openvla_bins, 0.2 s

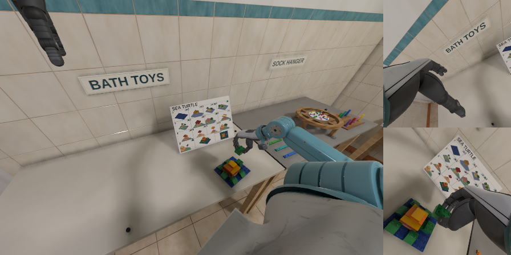R 246 106 639, 0 79 61, -57 -50 65, 25, tips 16 27 124, 24 66 125, 6 67 125. L -246 -135 232, 0 79 62, 63 48 -61, 96, tips 15 12 123, 21 -106 124, 4 -106 125. Base. Camera 635, 0 -79 -62

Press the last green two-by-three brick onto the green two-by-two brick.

143 144 148 128 128 128 27 128 128 128 128 128 128 128 128 128 128 128 128 128 128 128 255 128 128 128 128 128 128 128 128 128 128 128 128
